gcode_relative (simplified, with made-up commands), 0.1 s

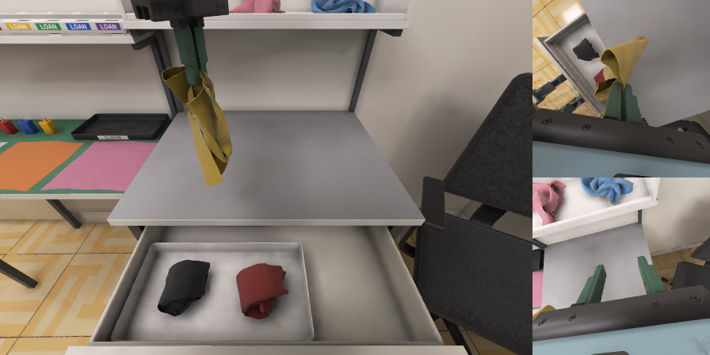R 690 -230 574, 71 0 -71, 0 -100 0, 50. L 596 106 415, -1 1 -100, 76 -65 -1, 4. Base. Head 0 42. Camera 242 0 524, 74 0 -67, 0 -100 0

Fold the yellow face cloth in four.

T2 G91 G1 X0.5 Y-6.2 Z-0.1 A0.0 B0.0 C3.5 S6.5
